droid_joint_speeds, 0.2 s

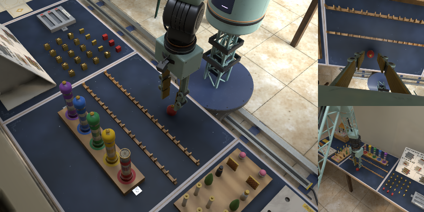R joints -22 49 111 -1 20 24, 705 274 85, 1 0 -100, -1 -100 0, 55. Torso joints 224. Base. Camera 1202 711 896, -43 -43 -79, -75 66 5

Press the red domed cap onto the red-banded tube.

[-0.03, 0.06, 0.06, 0.00, -0.12, 0.03, 0.69, 0.000, 0.000, 0.000, 0.00]
